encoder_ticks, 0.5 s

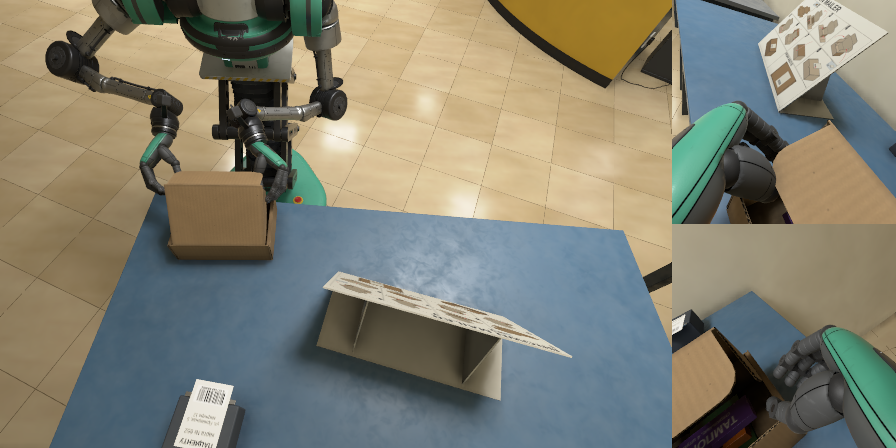R joints 36 56 -59 134 -11 -73 146, 496 -123 896, 65 54 -54, 64 -77 0, 20, tips 15 29 124, 21 65 125, 3 64 125, -13 65 122, -28 67 109. L joints 19 12 -40 119 -44 -91 130, 527 115 907, 84 -17 -52, -20 -98 1, 0, tips 15 -39 123, 19 -53 126, 5 -52 125, -12 -45 121, -28 -49 110. Torso joints 229. Base. Camera 1045 258 1631, -52 4 -85, 0 100 4
2453,2681,1373,3568,1921,1217,3715,20,15,29,124,21,65,125,3,64,125,-13,65,122,-28,67,109,2260,2189,1592,3404,1544,1007,3524,0,15,-39,123,19,-53,126,5,-52,125,-12,-45,121,-28,-49,110,229,0,0,2048

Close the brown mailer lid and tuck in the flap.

2662,2906,1429,3543,2524,1432,3232,78,15,-2,124,21,95,125,4,95,125,-13,94,122,-28,95,107,2262,2186,1593,3397,1553,1007,3518,0,14,-55,116,19,-39,120,4,-47,123,-12,-45,121,-28,-49,110,229,0,0,2048
